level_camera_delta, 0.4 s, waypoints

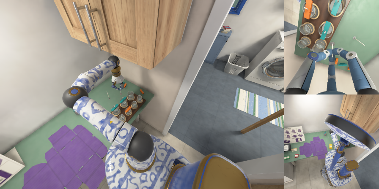R -180 627 590, 0 100 0, -77 0 64, 0, tips 0 -6 146, 8 5 146, -7 4 146. Base. Head -54 50. Camera 1593, 0 77 64, 100 0 0

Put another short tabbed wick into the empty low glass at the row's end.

R651533502500519500500t500502499i496498498m504498498
